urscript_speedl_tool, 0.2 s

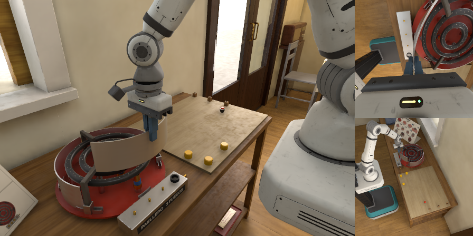R -69 312 505, 0 100 1, -78 -1 63, 4. Base. Camera 535, 0 46 89, 100 0 0

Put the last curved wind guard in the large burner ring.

speedl(in_tool([0.083, -0.007, 0.088, 0.00, 0.00, 0.00]), a=5)
rq_move(255)
set_base([0.000, 0.000, 0.00])
